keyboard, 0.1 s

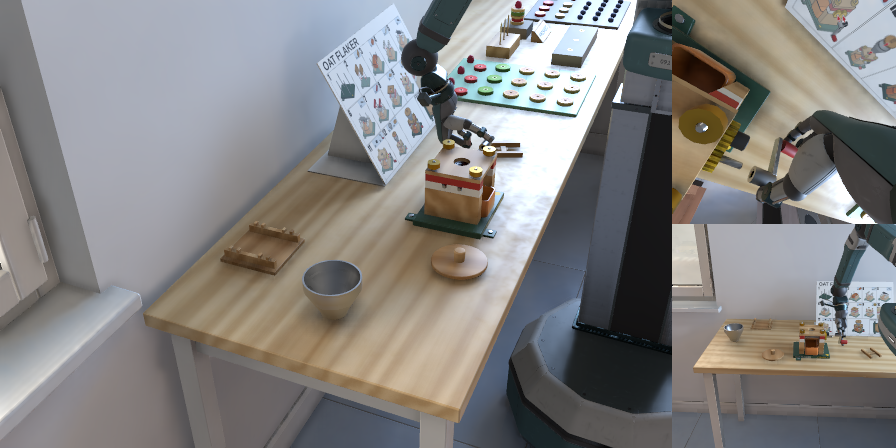R 272 776 1465, 79 44 -42, -26 87 43, 48, tips 16 4 125, 15 89 125, 6 45 63. Base. Camera 849, -3 54 84, 100 5 0

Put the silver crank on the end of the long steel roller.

> f1 x15
